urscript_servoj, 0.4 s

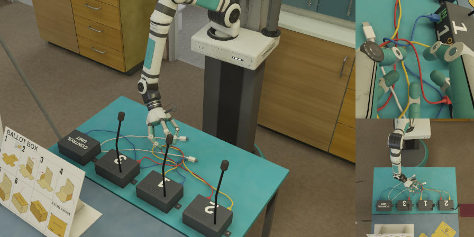R joints 14 51 112 -84 -47 131, 612 50 865, 44 64 -63, 66 -71 -26, 48, tips 0 -31 147, 30 -10 146, 19 26 146, -19 26 146, -30 -10 146. Torso joints 741. Base. Camera 1689 801 2053, -65 -42 -63, -54 84 -1
servoj([0.2453, 0.8868, 1.9596, -1.4620, -0.8153, 2.2893])
rq_move(178)
set_thumb([0.000, -0.031, 0.147])
set_index([0.030, -0.010, 0.146])
set_middle([0.019, 0.026, 0.146])
set_ring([-0.019, 0.026, 0.146])
set_little([-0.030, -0.010, 0.146])
set_torso([0.741])
set_base([0.000, 0.000, 0.0000])

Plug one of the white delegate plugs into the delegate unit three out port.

servoj([0.1789, 0.9343, 1.7831, -2.0204, -0.9566, 2.4185])
set_index([0.031, -0.009, 0.147])
